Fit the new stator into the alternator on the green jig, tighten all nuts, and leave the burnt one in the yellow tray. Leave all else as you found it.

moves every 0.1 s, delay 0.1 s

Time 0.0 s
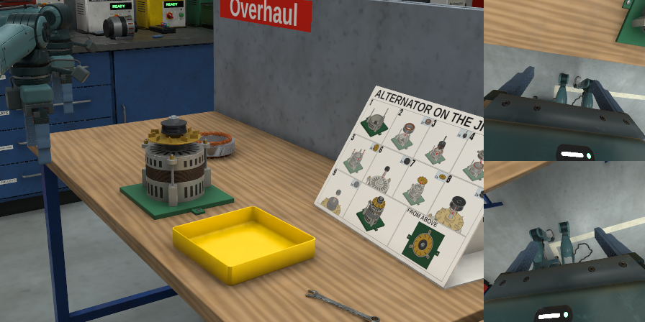C518 R407586530500600500545500411110e399543456 L390589635501600500545499411110e317546650

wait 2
L502500500501502499500
L504499501502504497500
L507499501503506495500
L510498501504509494500
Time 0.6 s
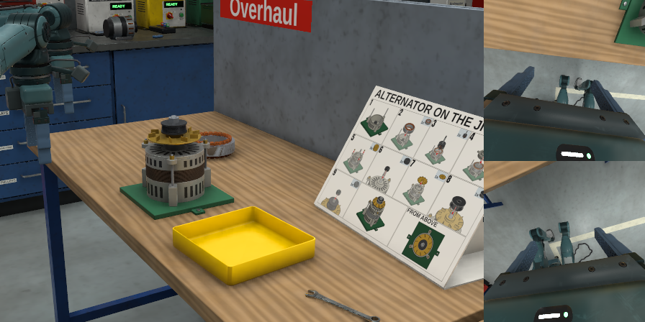C518 R407586530500600500545500411110e399543456 L392588635505600502540500408110e317546650

L513497502505512493500e498496498
L515495502507515491500e497494498
L518493502509517489500e496494498
L521491501510520488500e496495498
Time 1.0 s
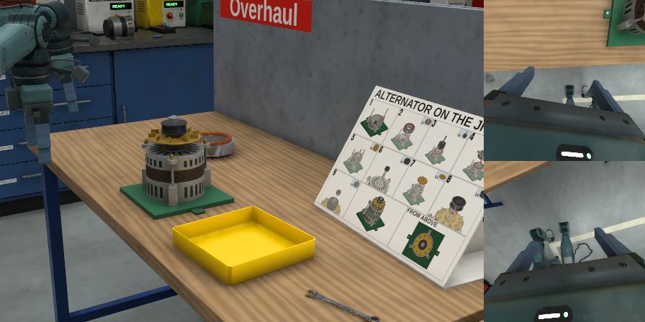C518 R407585530500600500545500411110e399543456 L398586636519598510520506402110e316544649

L523489500513523487500e496495498
L525485498515526486500e495495499
L527481496518529485500e495494498
L528478493521531485500e494493498
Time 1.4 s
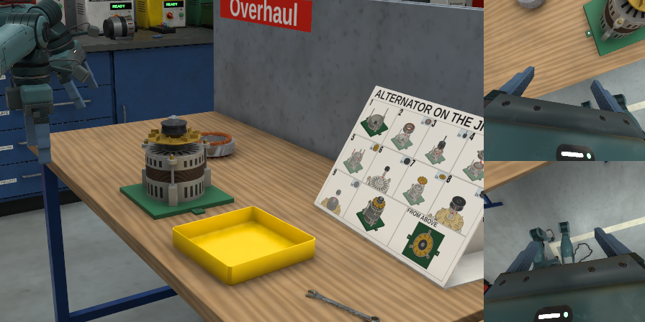C518 R407585530500600500545500411110e399543456 L409580635544588518486527405110e314542648

L527475488524533485500e494493498
L526470483527535484500e493493498
L525467478530537484500e492493497
L522464472534538483500e492493497
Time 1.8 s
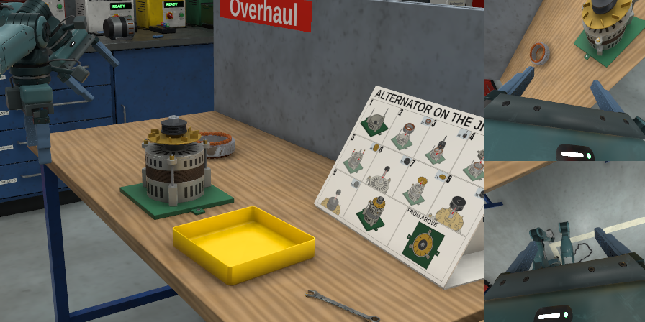C518 R407586530500600500545500411110e399543456 L420568628572566519456566439110e311538647

L519463469538538483500e492494498
L516464473541537481500e491497501
L514469482544535480500e490501505
L510475490546532480500e488504507
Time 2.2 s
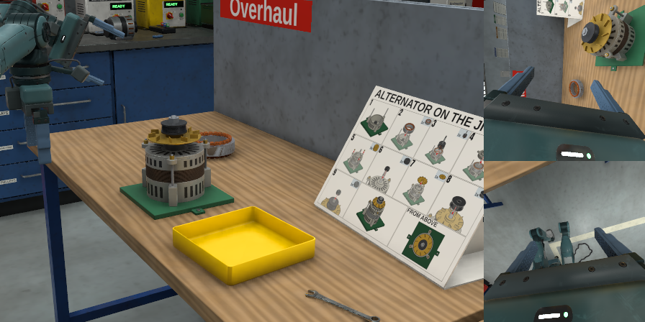C518 R407585530500600500545500411110e399543456 L427553617594535504465593514110e308537647

L504482491548531480500e488507508
L497489487550531479500e487508509
L490494485550530479500e486509510
L483491491544527478500
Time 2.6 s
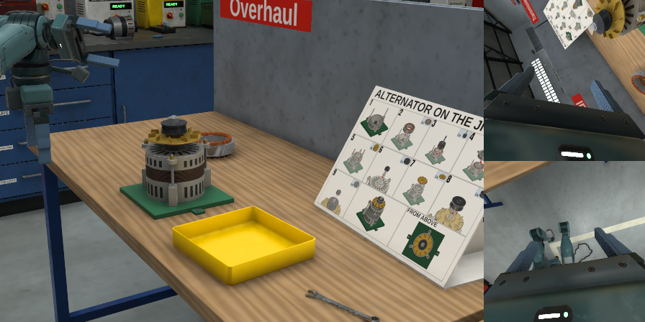C518 R407585530500600500545500411110e399543456 L426547612597511477512560579110e302540651

L475483503535523477500
L468477514528520477500
L463477519525518477500
L459483520524517478500e472516510
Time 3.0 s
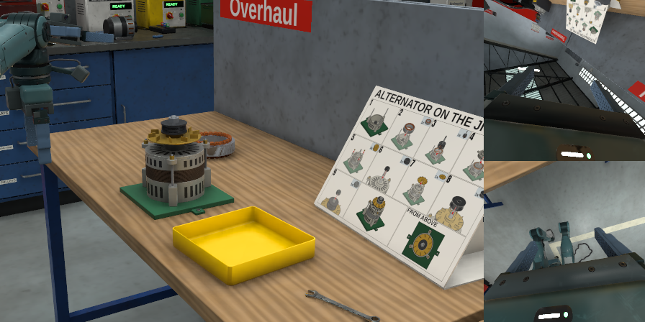C518 R407585530500600500545500411110e399543456 L413539616587496450550509586110e292546656

L455491520524516479500e472516508
L453500513525517480500e475517507
L453513493530521483500
L456528463535527488500
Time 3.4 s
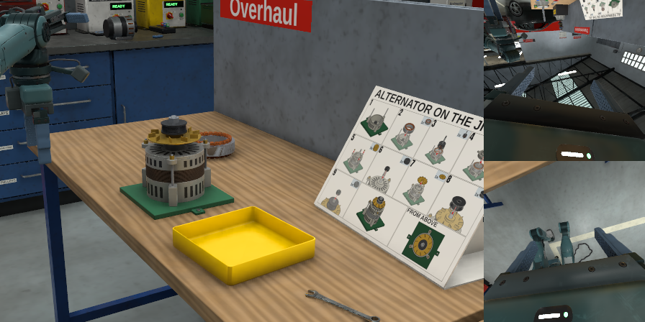C518 R407585530500600500545500411110e399543456 L394540621569497428566462565110e281553659

L459540445539530494500e506496499
L461546446539530498500e511493498
L463548459538528499500e513491497
L464549473537527500500e513491496
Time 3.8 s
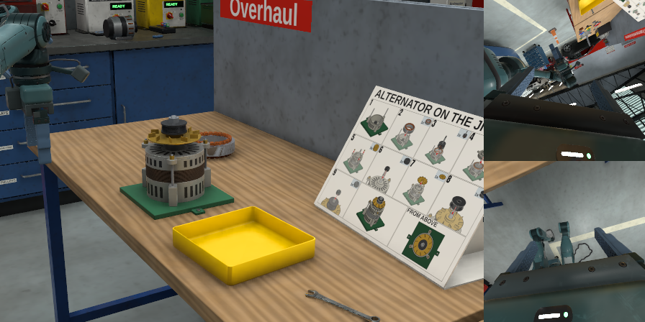C518 R407586530500600500545500411110e399543456 L377558601536539415577436503110e284551659

L467546486535525500500e512492496
L471540497533522501500e511493497
L475535505532520501500e511493497
L479530512530518501500e510494497
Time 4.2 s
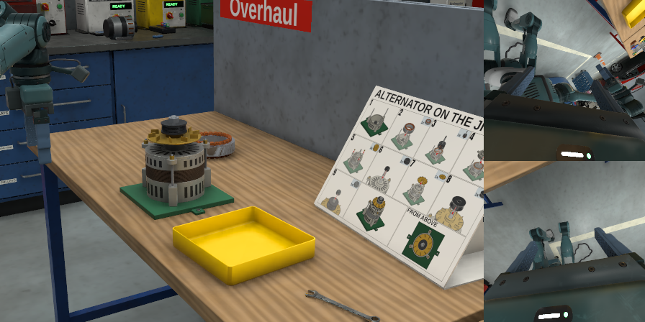C518 R407585530500600500545500411110e399543456 L364576599510577437569449449110e288548657

L483524516528515500500e508495497
L487518518526513500500e507495497
L490514518523511500500e507496498
L493510517520510500500e507496498
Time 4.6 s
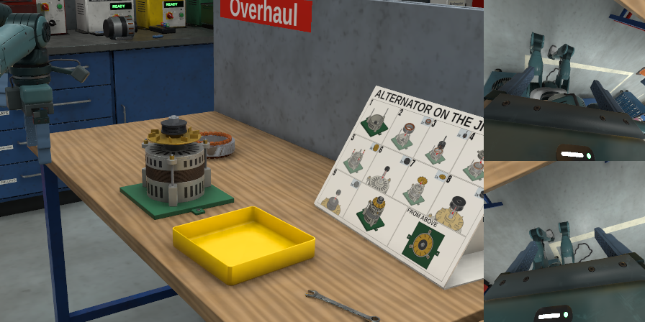C518 R407585530500600500545500411110e399543456 L358584606501595470556474421110e292546656

L494506516518508500500e506497498
L496503515516506500500e505497498
L497502513513505500500e504498498
L498501510510504500500e503498499
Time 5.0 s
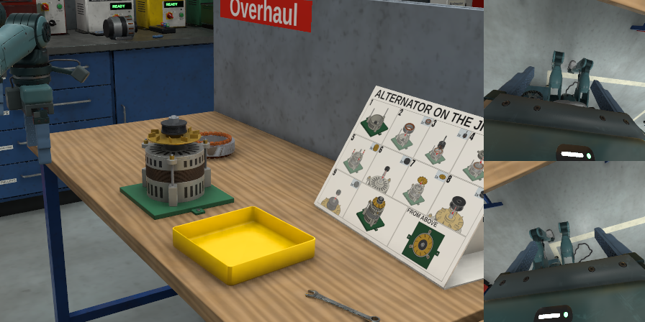C518 R407586530500600500545500411110e399543456 L356586613500600493547494412110e294545656

L499500507507502500500e502499499
L500500504504501500500
hold
hold
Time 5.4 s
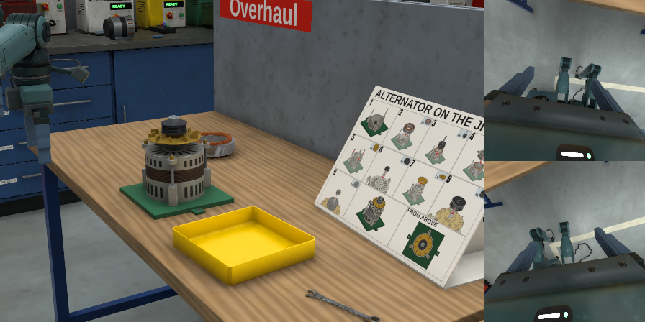C518 R407585530500600500545500411110e399543456 L356586615500600500545500411110e294545655

hold
R500498500e500497500 L500498500e500498500
R500493500e500492500 L500493500e500493500
R500487500e500486500 L500486500e500486500
R500481500e500481500 L500480500e500481500
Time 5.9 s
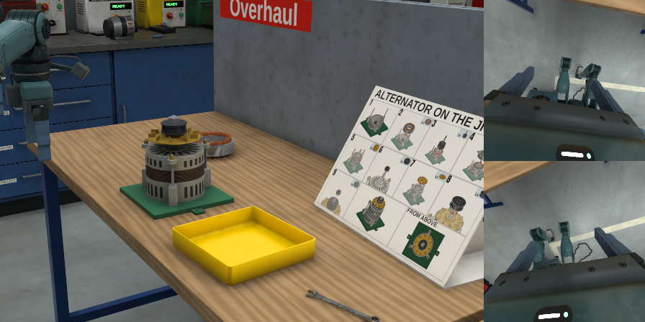C518 R407582530500600500545500411110e399540456 L356583615500600500545500411110e294542655

R500475500e500478501 L500476500e500478500
R500472500e500477501 L500473500e500477499
R500476500e500478501 L500475500e500478499
R500481500e500480500 L500480500e500480500
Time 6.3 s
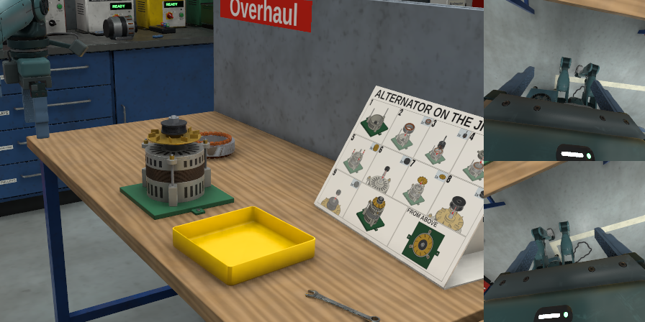C518 R407572530500600500545500411110e399531456 L356572615500600500545500411110e294532655

R500481500e500480500 L500482500e500481500
R500481500e500480500 L500482500e500481500
R500480500e500480500 L500480500e500480500
R500480500e500480500 L500479500e500480500
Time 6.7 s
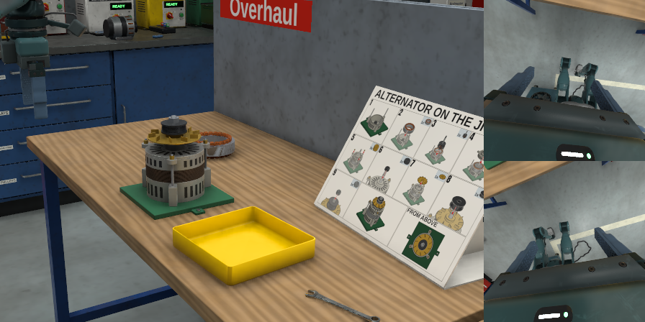C518 R407563530500600500545500411110e398522456 L356564615500600500545500411110e294524655

R500481500e500481500 L500481500e500480500
R500482500e500481500 L500482500e500481500
R500482500e500481500 L500482500e500481500
R500481500e500481500 L500481500e500481500
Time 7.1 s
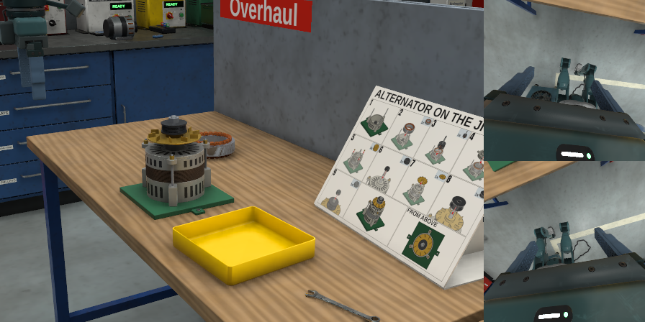C518 R407555530500600500545500411110e398514456 L356556615500600500545500411110e294516655

R500481500e500481500 L500481500e500481501
R500480500e500480500 L500480500e500480500
R500482500e501481499 L500483500e500481501
R500487500e501483499 L500487500e500483501
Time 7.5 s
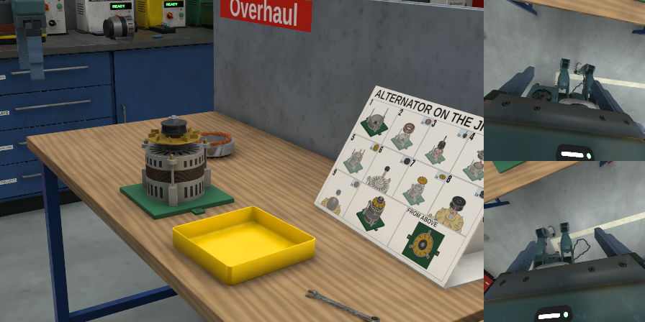C518 R407547530500600500545500411110e399506456 L356548615500600500545500411110e294507655

Re501490499 Le500490501
R500499500
hold
hold
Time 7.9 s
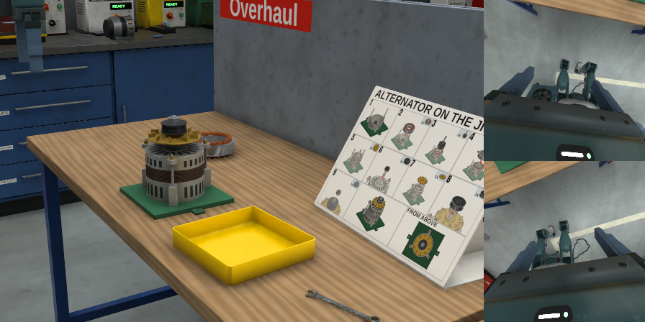C518 R407546530500600500545500411110e399503456 L356547615500600500545500411110e294505655

hold
hold
B504499500
B514497500
B526495500
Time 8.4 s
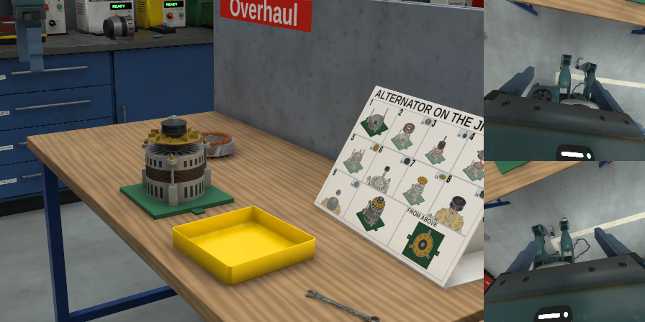C518 R409545531501600500545500411110e401503457 L358546615500600500545500411110e296505656

B538493500
B547491500
B555489500
B561488500
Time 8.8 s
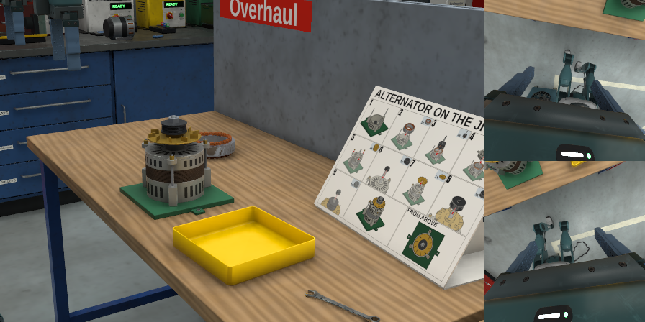C518 R428545536501600500545500411110e419503462 L377546620500600500545500411110e315505661

L501500500 B564487501
B565487501
B565487500
B562487500
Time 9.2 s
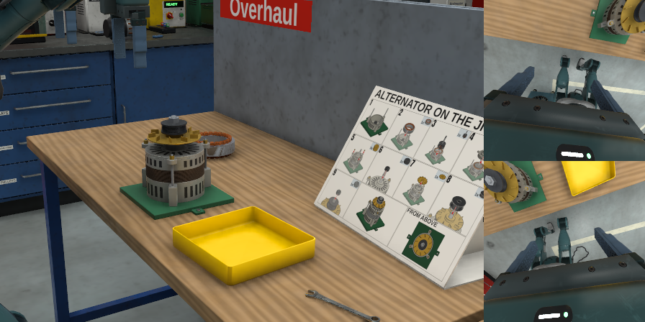C518 R455546544500600500545500411110e447503469 L404546628500600500546500411110e342505669

B556488500
B548490500
B540493500
B530495500
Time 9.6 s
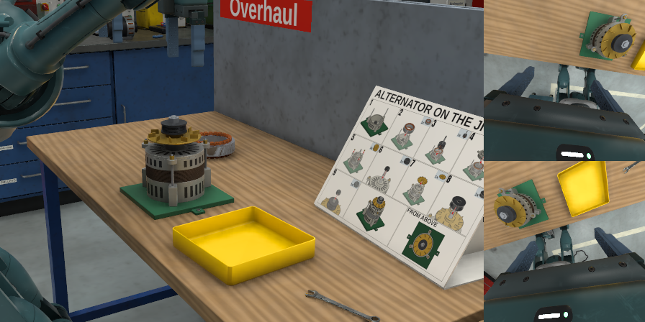C518 R477546549500600500545500411110e468503475 L425546634500600500546500411110e363505674

B518496500
hold
hold
hold
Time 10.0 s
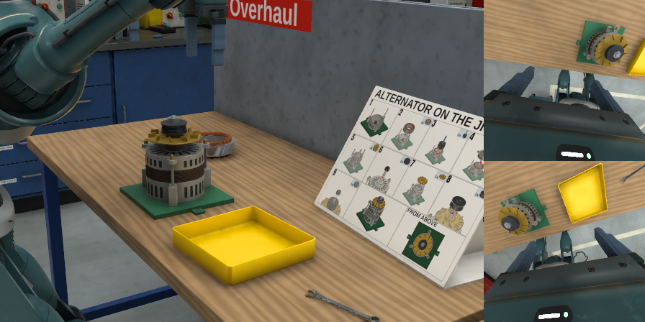C518 R481546550500600500545500411110e473503476 L430546635500600500546500411110e368505676

hold
hold
hold
hold
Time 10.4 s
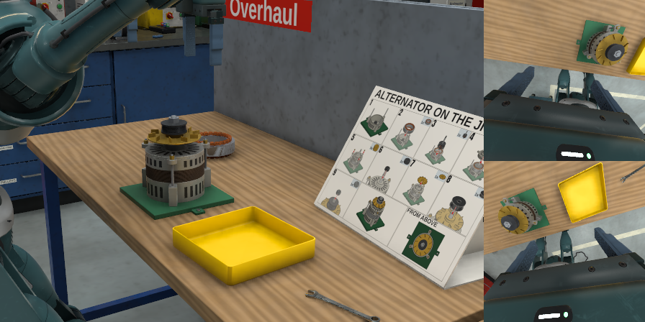C518 R481546551500600500545500411110e472503476 L430546635500600500545500411110e368505676

hold
R501501499500500500460 L500501501500500500460
R503504496500502500460 L497506506500500500460
R507510491500504500460 L492513513500499500460
R513517484500508500460 L487522522500499500460
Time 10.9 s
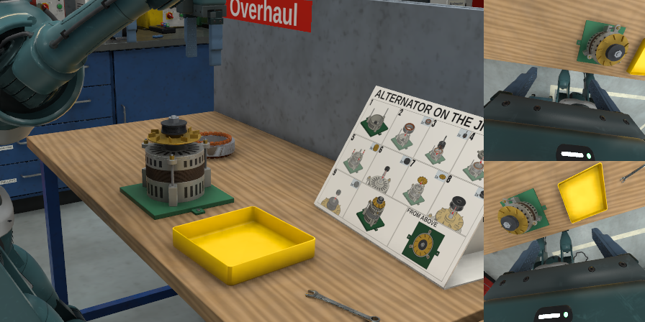C518 R482547549500600500543500410092e473505475 L429548637500600500546500411091e365507677

R519524478500511500460 L484529529500499500460
R523529473500514500460 L482533533500498500460
R525532470500515500460e496522475 L480534534500498500460
R526534469500515500465e494522476 L480534534500498500460
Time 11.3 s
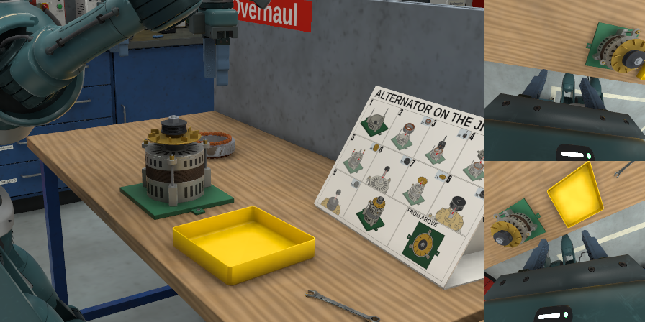C518 R490557539500600500527500404056e472514465 L422561649500600499548499412055e353521682

R526534468500515500500e494522479 L480535535501498500463
R526533468500515500500 L481535535
R527533469500515500500 L481534534500499500500
R527533469500516500500 L482531532500498500500
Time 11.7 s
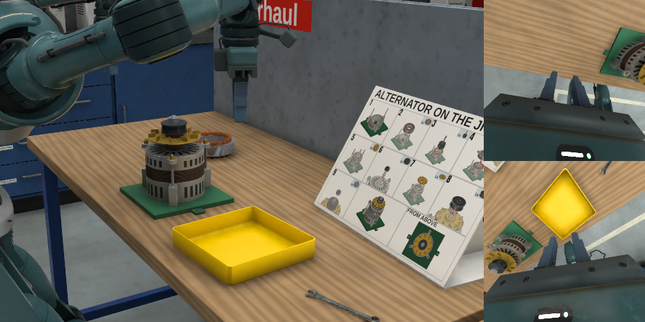C518 R501572526500600500505500400025e469523456 L414575664500600500550500413019e340535683

R526534469499516500500 L484528528
R526533468499515500500 L488520521501499500500
R527533469500515499500 L493513513
R527533468500515499500 L497506506
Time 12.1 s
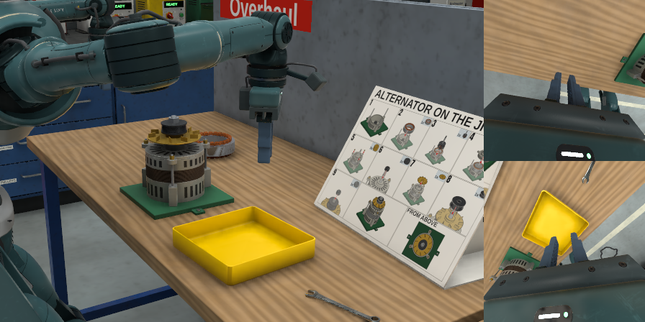C518 R513586512499600500483500402025e467531451 L408586675500600500552499414014e333542681

R527534468500515500500 L499502502
R526533469500515500500
R526533469500516499500e501512499
R526533469500516499500e503513501
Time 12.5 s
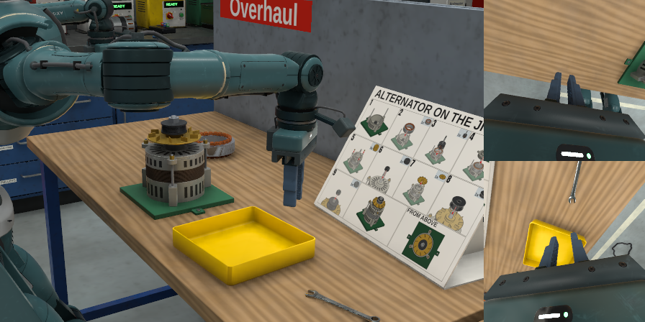C518 R524601499499600500461500408025e467536450 L407587676500600500552500414014e333542680

R527533468500515500500e506509505
R527532469500515500500
R525531471500514499500
R521526476499512499500
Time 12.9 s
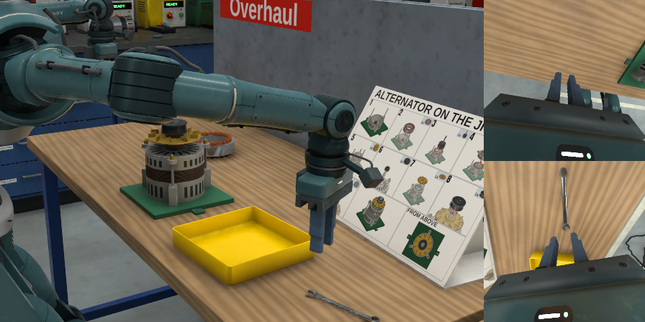C518 R535615485499600500441500419025e470540454 L407587676500600500552500414014e333542680

R516519481499509499500
R511513488500506500500
R507508492500504500500
R504504497
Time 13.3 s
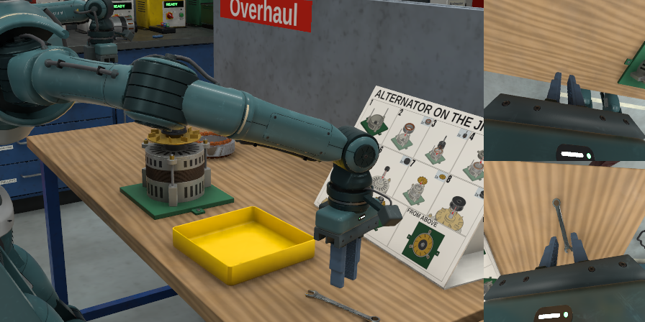C518 R541623478499600500432500427025e473542457 L407587676500600500552500414014e333542680

hold
hold
hold
hold
R499509501
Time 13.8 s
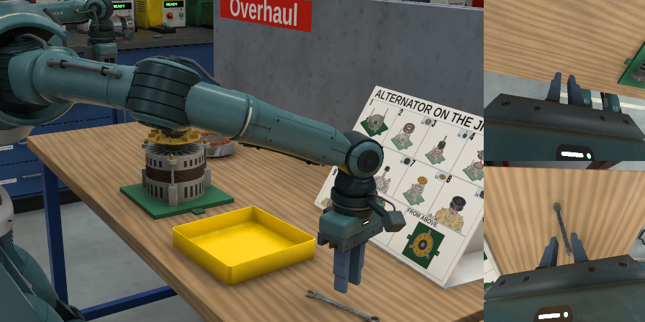C518 R542623477500600500431500428025e474542457 L407587676500600500552500414014e333542680

R499517503
R499522503
R500521502
R500516500
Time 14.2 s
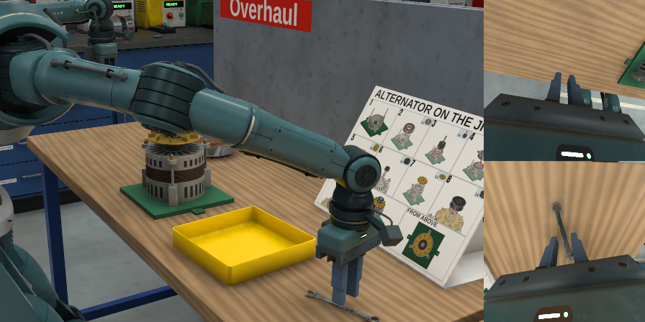C518 R541631478500600500431500428025e475545460 L407587676500600500552500414014e333542680

R500511499
hold
hold
hold
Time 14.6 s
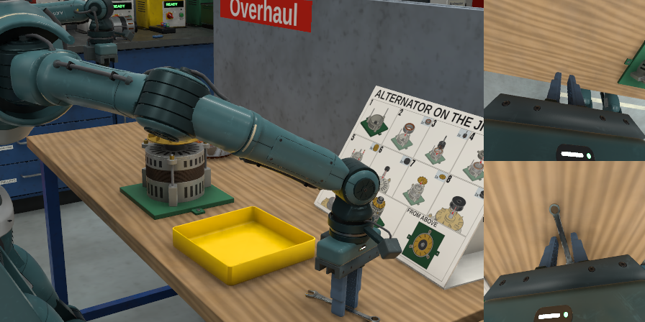C518 R541634478500600500431500427025e476546460 L407587676500600500552500414014e333542680

R500500500500500500474
hold
hold
hold
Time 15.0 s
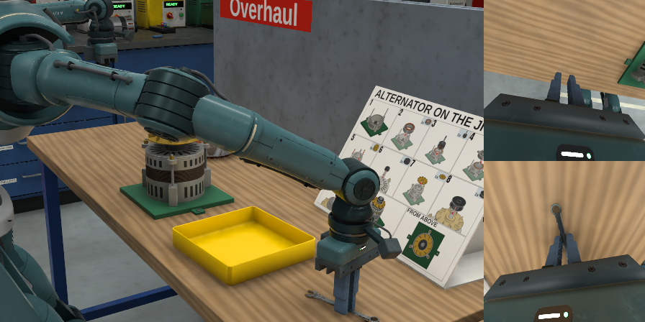C518 R541634478500600500431500427010e476546460 L407587676500600500552500414014e333542680

hold
hold
R500495500
R500485501500501500500
R496474504500504500500
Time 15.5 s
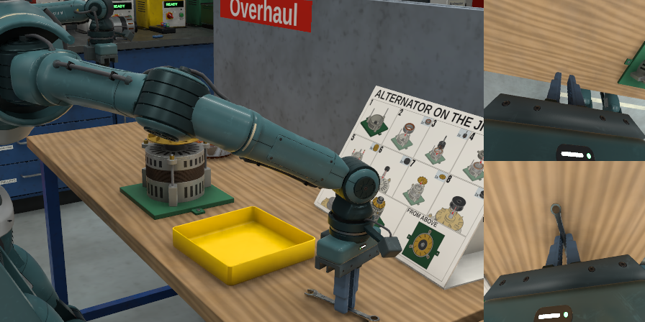C518 R541632478500600500431500428009e475545459 L407587676500600500552500414014e333542680

R487467508500509500500
R477465514500514500500
R469467519500516500500
R464470523500517501500
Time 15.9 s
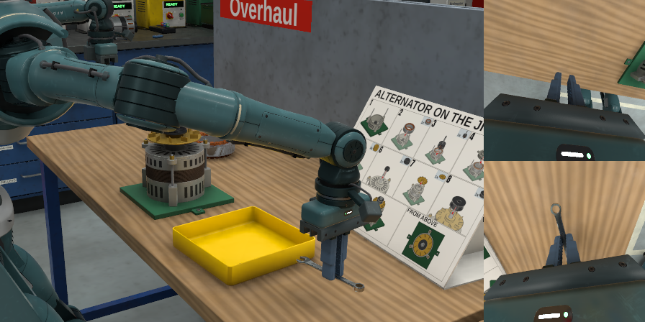C518 R533617484501600500419500441009e468541451 L407587676500600500552500414014e333542681

R461474526500517501500
R460476527500517501500
R458479528500517501500
R459481529500517501500
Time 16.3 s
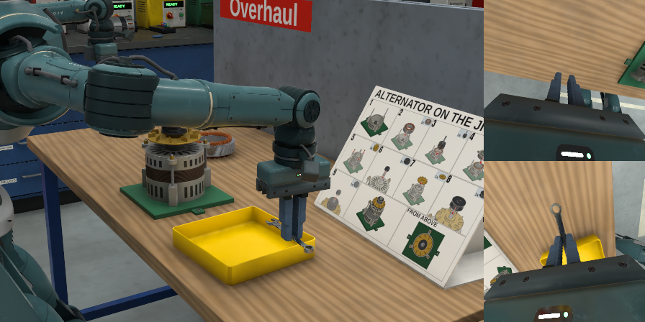C518 R516607495501600500407500463009e460541445 L407587676500600500552500414014e333542681

R459482530500517501500
R459483531501517501500
R459485532501517501500
R459486533500517501500
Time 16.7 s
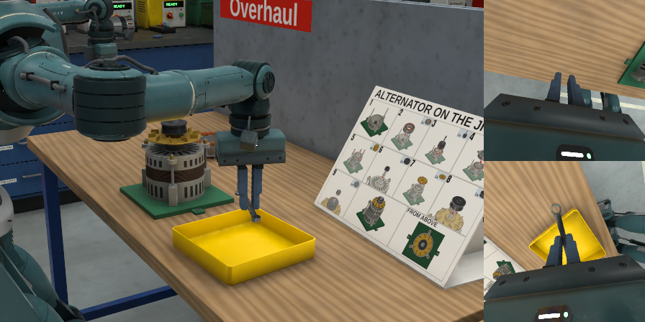C518 R499599508500600500401500488009e459541443 L407587676500600500552500414014e333542681

R460486534500517501500
R461487535500517501500e516488514
R462488536500517500500e520483519
R462489537500517500500e523479524
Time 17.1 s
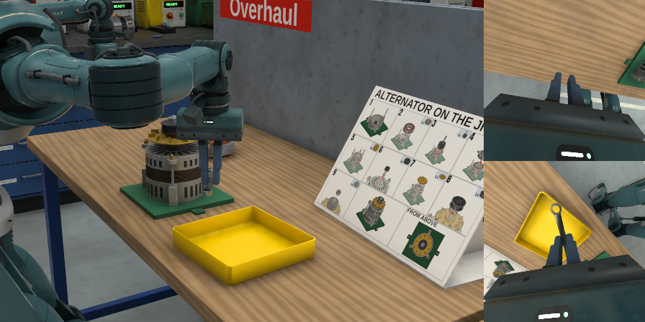C518 R482594523501600500401501512009e466536449 L407587676500600500552500414014e333542680

R463489537500517501500e526480532
R464490538500517501500e527478538
R464492539500518501500e527477544
R465492540501518500500e524476551
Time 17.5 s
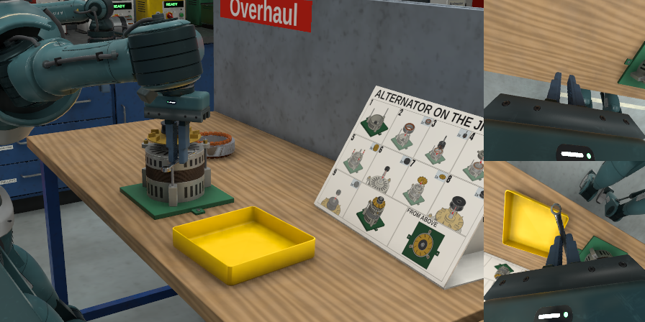C518 R466590539500600499407501536009e477526465 L407587676500600500552500414014e333542680

R466493541501517500500e521476556
R467494542501517500500e516476562
R468495544500518501500e512478565
R468496545500518501500e506481566
